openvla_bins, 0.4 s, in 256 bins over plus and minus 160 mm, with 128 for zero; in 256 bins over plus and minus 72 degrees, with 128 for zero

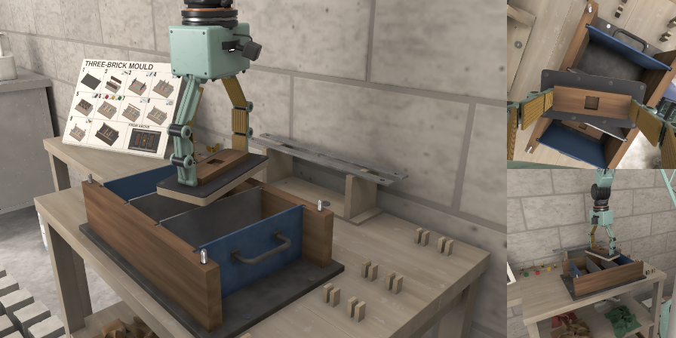R -67 -10 806, 1 93 37, -51 32 -80, 149. Base. Camera 448, -2 -94 -35

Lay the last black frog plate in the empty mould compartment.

149 155 79 128 150 137 204 128 128 128
